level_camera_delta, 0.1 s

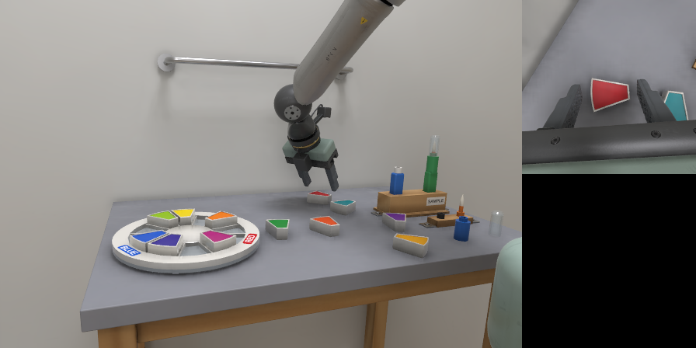R 145 179 838, 36 82 44, 78 0 -63, 64. Camera 1009, 0 19 98, 100 -2 0

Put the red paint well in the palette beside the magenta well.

R500514500500500500500
